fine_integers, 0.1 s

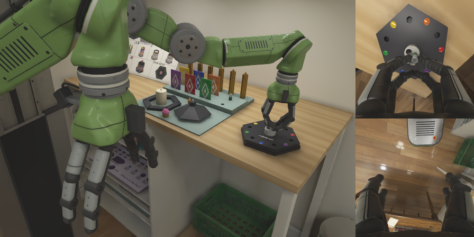R 362 -140 225, 0 0 -100, 0 100 0, 126, tips 18 -74 147, 18 74 147, -18 74 147, -18 -74 147. L 515 464 69, -3 -1 -100, 97 26 -4, 8, tips 18 12 146, 18 -12 146, -18 -6 144, -18 5 144. Base. Camera 586 -384 501, -40 79 -46, 89 45 1
36247,-13977,22522,0,-31398,15,12610,1842,-7382,14668,1842,7363,14674,-1842,7363,14674,-1842,-7364,14674,51492,46440,6949,-19034,-24710,436,840,1843,1208,14580,1842,-1232,14639,-1843,-553,14378,-1842,523,14376,0,0,0

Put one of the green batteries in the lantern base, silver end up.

36225,-13972,22531,0,-31408,1,12610,1842,-7381,14669,1842,7362,14675,-1842,7362,14675,-1842,-7362,14675,51491,46467,6832,-19039,-24710,409,1063,1843,1349,14488,1842,-1377,14564,-1842,-698,14314,-1842,666,14312,-2,-1,-3
